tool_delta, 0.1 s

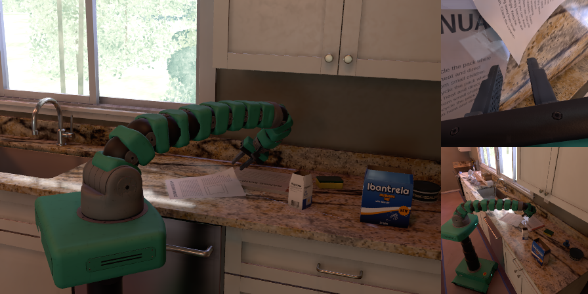R 85 553 1829, -61 70 36, -78 -60 -15, 32. Camera 619, 1 26 97, 100 -3 0

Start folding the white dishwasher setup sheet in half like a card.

R510499509500500500500
